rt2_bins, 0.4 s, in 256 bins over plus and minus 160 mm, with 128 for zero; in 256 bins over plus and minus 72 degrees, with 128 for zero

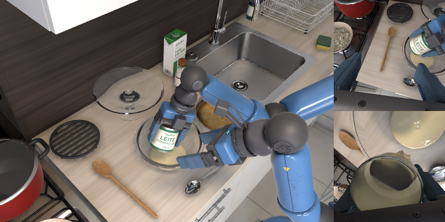R 713 -143 157, 34 21 -91, -92 -11 -37, 78. L 647 22 324, 65 -34 -68, -58 -80 -17, 94. Camera 740 458 896, -4 -70 -71, -100 2 3

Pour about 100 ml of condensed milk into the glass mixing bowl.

0 128 110 130 113 135 129 81 128 128 128 128 128 128 0
